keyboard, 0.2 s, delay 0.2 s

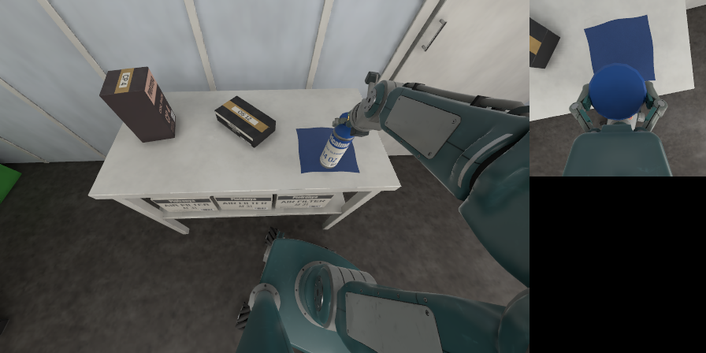R 245 388 385, 7 83 56, 99 0 -14, 64. Base. Camera 624, 0 88 48, 100 0 0

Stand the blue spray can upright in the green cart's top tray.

> d18 r40 s5 e3 x10
